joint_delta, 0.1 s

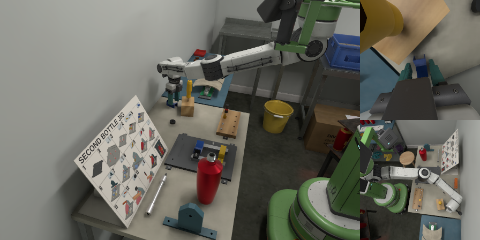R joints -16 70 95 50 -78 -73 165, 910 -144 38, 0 0 -100, 36 93 0, 46. Torso joints 496. Base. Camera 530 1092 797, 22 -79 -57, -96 -29 4

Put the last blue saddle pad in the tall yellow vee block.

R511480498470509518515500 B500500500
